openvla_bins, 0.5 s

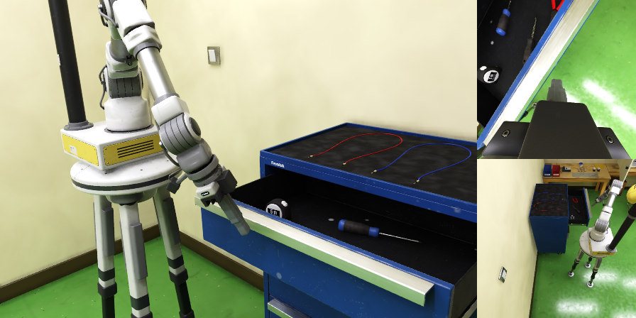R 11 145 885, 50 79 36, -27 53 -80, 0. Camera 1334, -5 -95 -31

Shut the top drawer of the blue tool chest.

160 119 157 128 128 128 0
